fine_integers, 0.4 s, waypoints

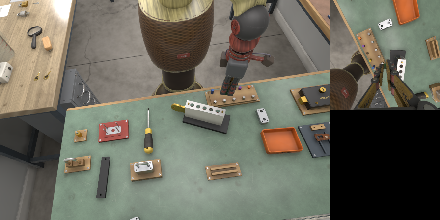R 517 100 148, -1 -1 -100, 93 -38 -1, 9. Base. Camera 902 -130 753, -50 0 -87, 15 98 -9
51682,10033,14832,-26065,-17499,223,887,0,0,0

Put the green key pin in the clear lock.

55438,6869,14323,-27823,-14745,179,0,-7,5,0
